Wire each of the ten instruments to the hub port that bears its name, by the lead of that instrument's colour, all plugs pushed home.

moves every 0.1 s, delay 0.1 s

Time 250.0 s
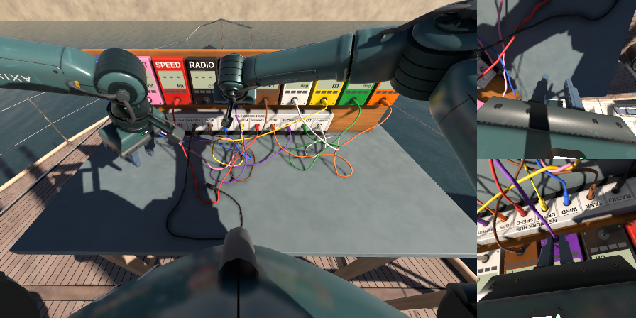C545 R497569384501570572400500501011e560514310 L440575325470594515453500412031e391503284 E500546

hold
hold
hold
R500499500
R499499501
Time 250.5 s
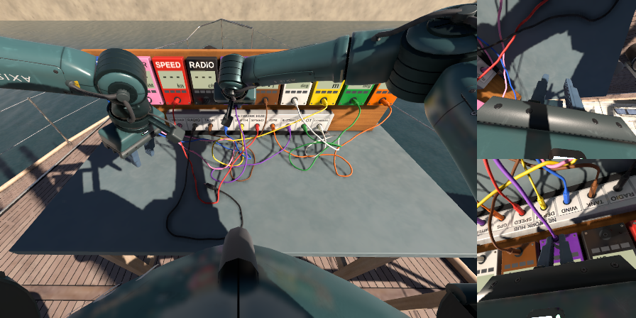C545 R497570385501570572400500501011e560514311 L440575325470594515453500412031e391503285 E500546

R499499504
R499500506
R500500508
R500499508
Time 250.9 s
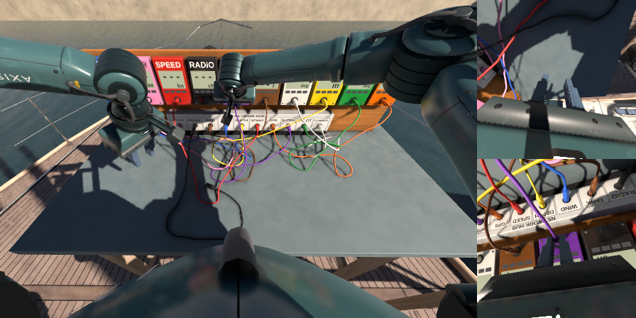C545 R497569387501570571400500501012e559515311 L440575325470594515453500412031e391503285 E500546

hold
hold
hold
R501499507
R501499510
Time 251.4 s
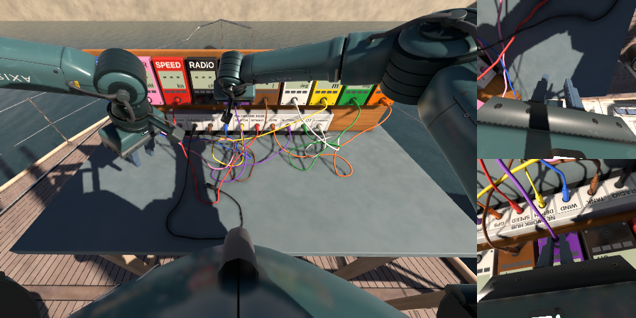C545 R497569388501571571400500501012e558515311 L440575325470594516453500412031e391503285 E500546

R501499512
R501499513
hold
hold
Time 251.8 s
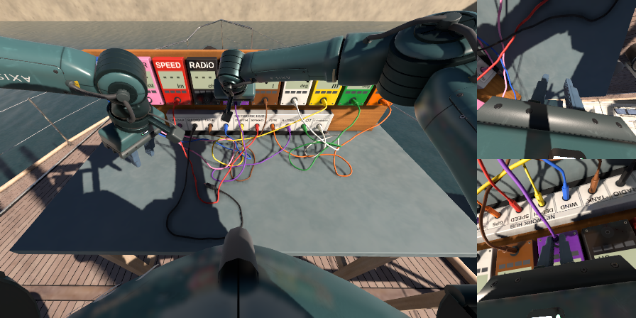C545 R497569390501571570400500501012e557516312 L440575325470594516453500412031e391503285 E500546

hold
R501499505
R501499501502500501519
R501499500
R500500498501500500500
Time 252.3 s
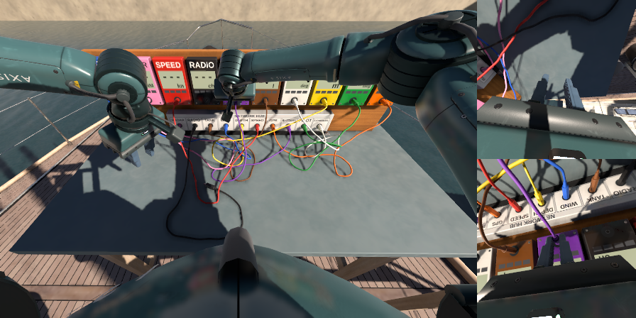C545 R497569389501571571400499502021e559516311 L440575325470594515453500412031e391503284 E500546

hold
R500498499 L501501500
R500492496 L508503500
R502482491 L518506500501499500500
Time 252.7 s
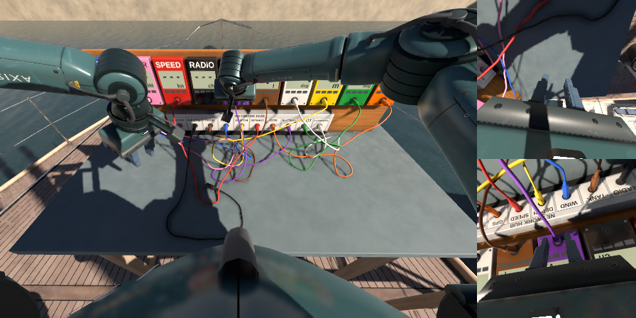C545 R497568389501570571400500501030e559515311 L440576325470594515453500412031e392503285 E500546

R510470481498500500500 L534511501501499501500
R522463473495500500500 L547516501
R540467471490499500500 L556520501500499501500e554500534
R555478473486499500500 L557521500501498501500e558503531
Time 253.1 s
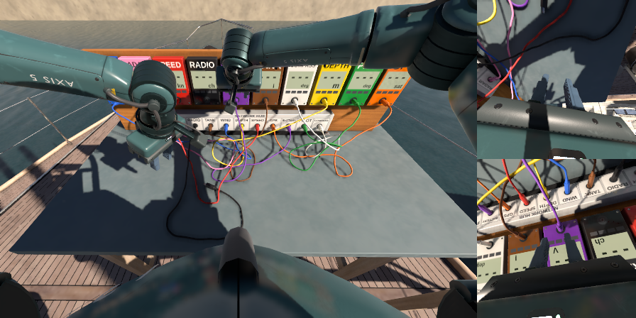C545 R503556380501573568400500501030e570506306 L455581325469594516454500411031e408503297 E500546

R562489471484500500500 L550521500e552507525
R561495466484500500500 L540519500
R558500461485500499500 L526515501500500500500
R556503461485499499500 L516510501
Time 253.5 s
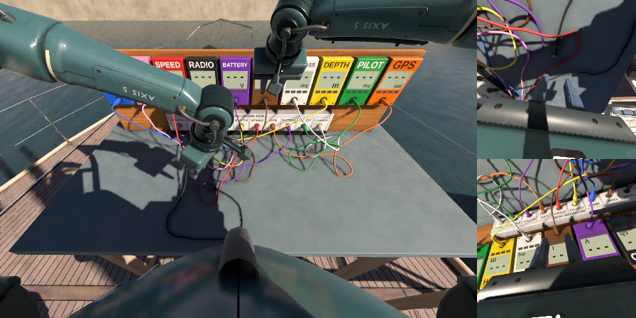C545 R527552367500586551400499501030e592504297 L474589325467593516456500410031e426506306 E500546

R549506465487499500500 L507505501501500500500
R540508471489500500500e531506477 L502502500501500500500
R527510480493500499500
R515510489496500499500
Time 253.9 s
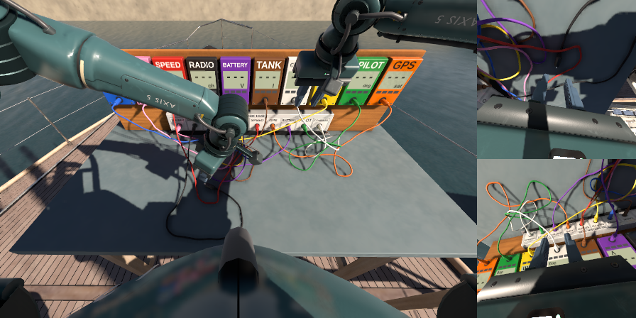C545 R546554354499593537400499500030e606507288 L477591326467593516456500410031e428507306 E500546

R506507496
R502503499
R500501500499500500500
hold
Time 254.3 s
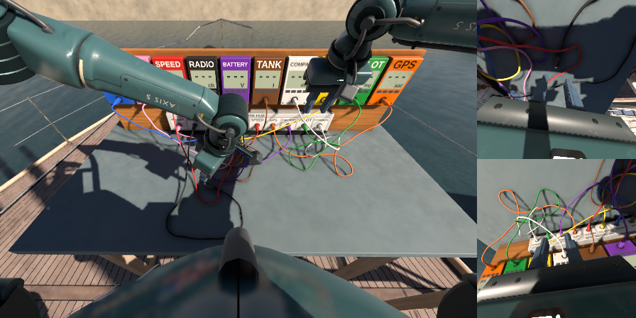C545 R548556352500594535400500500030e607507287 L477591326467593517456500410031e428507306 E500546

R500500500
L500501500500500501500
L502510500503500507500
L503520500506500513500
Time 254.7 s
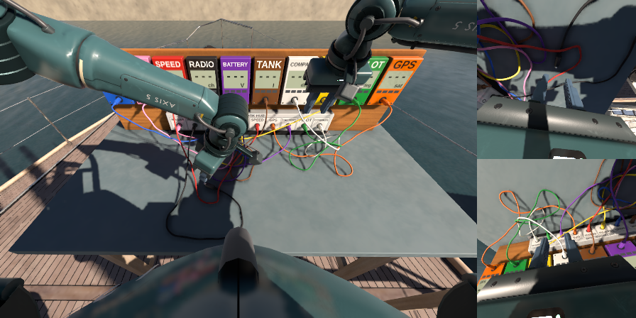C545 R548556352500594534400500500030e607508287 L477591326466592517456500410031e431507307 E500546

L504526500508500517500
L503526501509500517500
L502523500508500515500
L501518500506500512500
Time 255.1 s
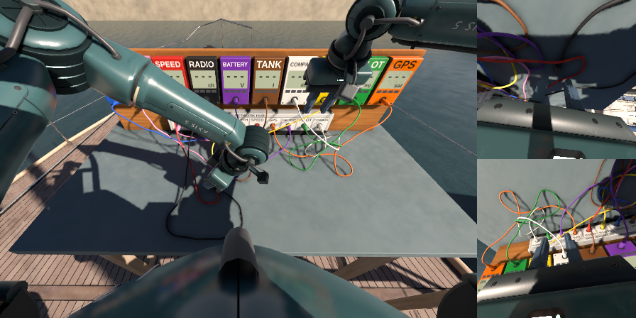C545 R548556352500594534400500500030e607507287 L479603326444578528456500410031e449514310 E500546

L500512500504500509500
L500508500503500505469
L500504500502500502500
hold
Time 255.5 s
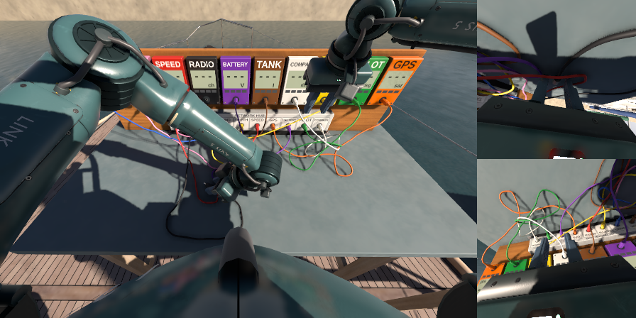C545 R548556352500594534400500500030e607507287 L479606326437571531456500410021e456518310 E500546

L500500501500500500500
hold
hold
hold
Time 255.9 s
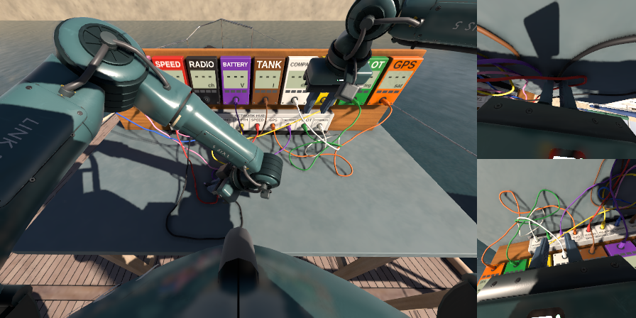C545 R548556352500594534400500500030e607507287 L479606326437571531456500410013e456518310 E500546

hold
L500491500499501499500
L499478502499502498500
L499459508498505497500
L498444515497509496500
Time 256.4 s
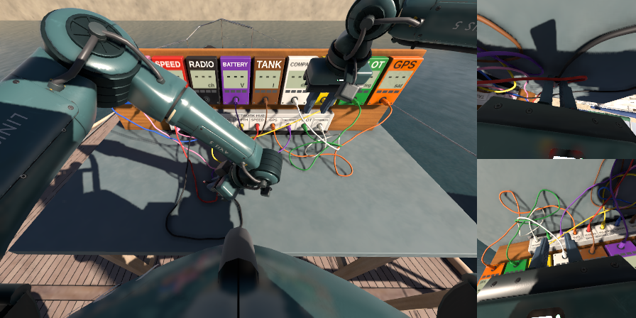C545 R548556352500594534400500500030e607508287 L478601326439573532454500411013e451511309 E500546

L497436524496514494500e461457485
L495437532496518494500e458462483
L494443541496522495500e457473483
L493451548496527496500e458485486
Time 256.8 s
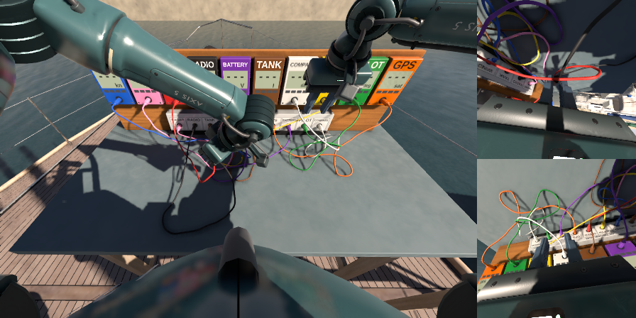C545 R548556352500594534400500500030e607508287 L477575337453579539436500423013e435496302 E500546

L492465554498532498500e461496490
L491480556501536501500e465504495
L490496556506538503500
L491507553510537504500
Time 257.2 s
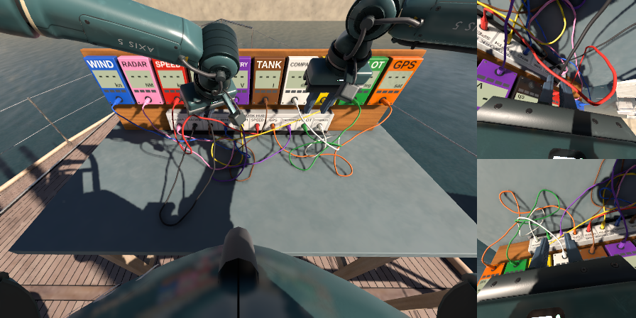C545 R548556352500594534400500500030e607508287 L473563363480580557406501466013e419497299 E500546

L493515547511531503500
L496520541509522502500
L498518530505513501500
L499514518502506501500
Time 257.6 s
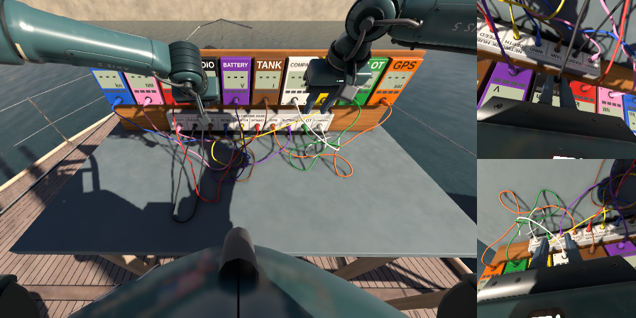C545 R548556352500594534400500500030e607508287 L471568378498572569400500497013e412506301 E500546

L501508508
L501504502500501500500
hold
hold
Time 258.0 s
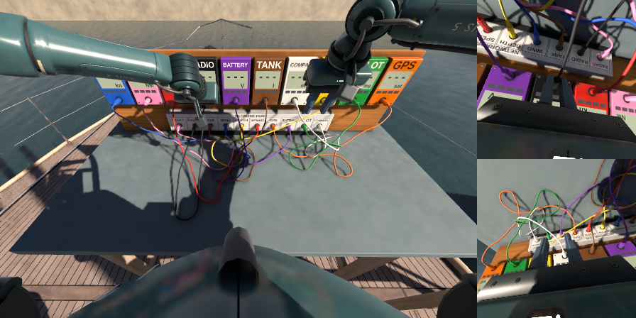C545 R548556352500594534400500500030e607508287 L471571382501571570400500501013e412507302 E500546

L501500500
L501500500
hold
hold
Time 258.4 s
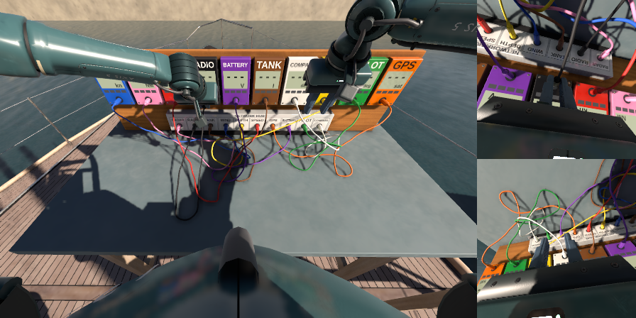C545 R548556352500594534400500500030e607508287 L471571382501571570400500501013e412507302 E500546

L500501503
L500501507
L501501508
L501500507
L500500508
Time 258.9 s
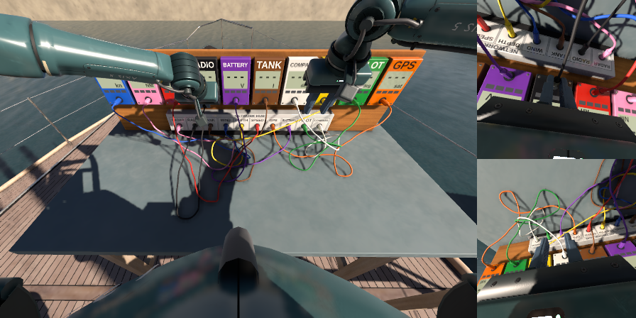C545 R548556352500594534400500500030e607508287 L471571384501572570400500501013e414508303 E500546

L499499508
L500500508
L500499509
hold
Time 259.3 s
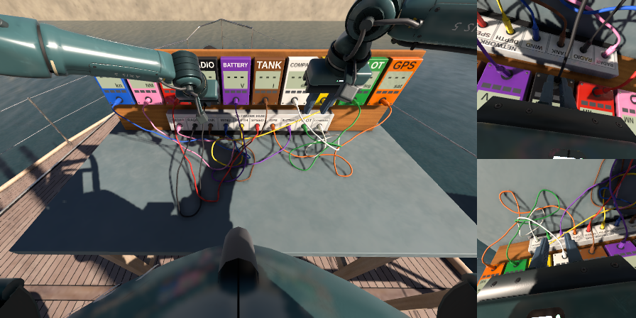C545 R548556352500594534400500500030e607508287 L471571387501572569400500501013e415509304 E500546

hold
hold
L500499510
L500498514
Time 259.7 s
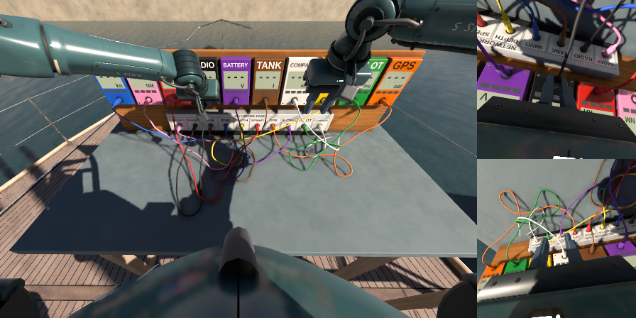C545 R548556352500594534400500500030e607508288 L471571388500572569400500501013e415509304 E500546

L500498513
hold
hold
L500498506
L500499502502500499518
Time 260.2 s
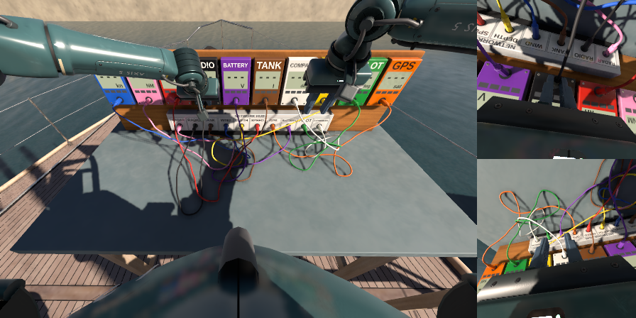C545 R548556352500594534400500500030e607508288 L471571389500573568400500501013e416510305 E500546

L501499501
hold
hold
L499499499
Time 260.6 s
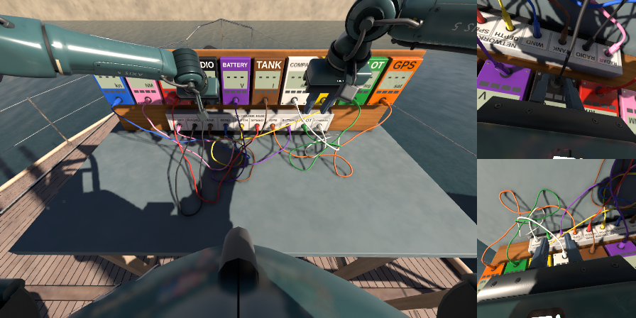C545 R548556352500594534400500500030e607508287 L472571388501572569400500501031e415509304 E500546

L499493497
L500484492
L501470482e494479488
L501459473499500500500
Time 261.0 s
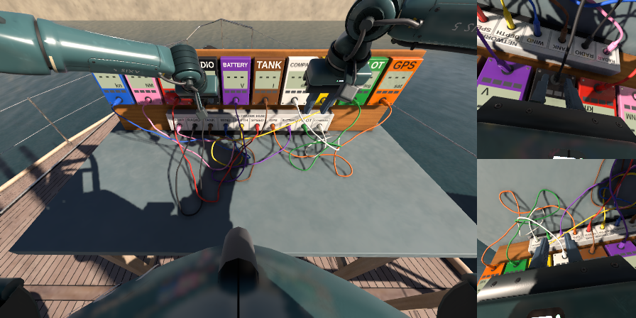C545 R548556352500594534400500500030e607508287 L471567386501572569400500501031e413505301 E500546

L500455466496499500500
L500460464492499500500
L501479462491499500500
L501499464493499500500
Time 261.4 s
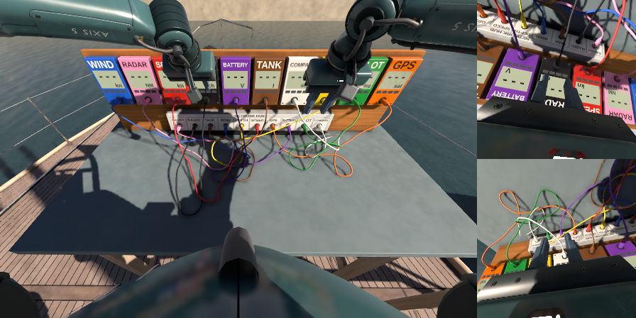C545 R548556352500594534400500500030e607508287 L471550372501576565400501500031e409496294 E500546

L500511475495499500500
L500512488
L500508496
hold
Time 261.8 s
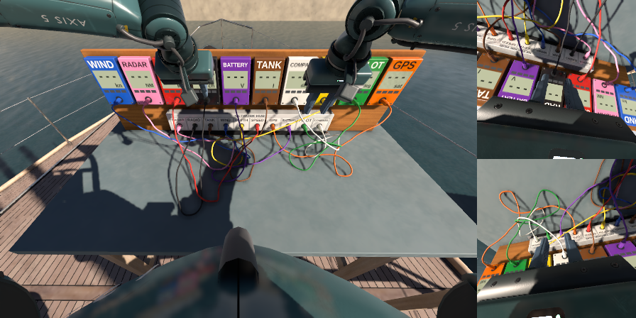C545 R548556352500594534400500500030e607508287 L472553363500580560400500499031e407496293 E500546

hold
hold
hold
hold
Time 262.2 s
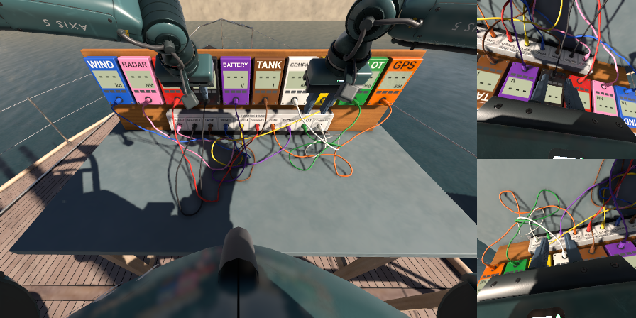C545 R548556352500594534400500500030e607508287 L472553363500580560400500499031e407496293 E500546

hold
hold
hold
hold
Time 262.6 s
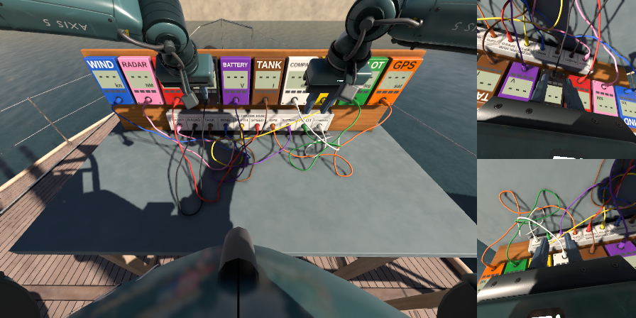C545 R548556352500594534400500500030e607508287 L472553363500580560400500499031e407496293 E500546

done
